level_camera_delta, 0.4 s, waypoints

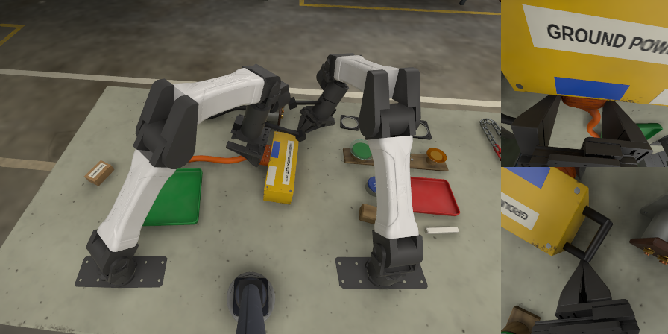R 148 620 555, -36 91 -19, -51 -2 86, 0. L 26 612 475, -20 98 4, -26 -1 -97, 70. Camera 635, 0 82 58, 100 0 0

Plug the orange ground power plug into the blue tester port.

R501500499499499498500 L501500500500501500489
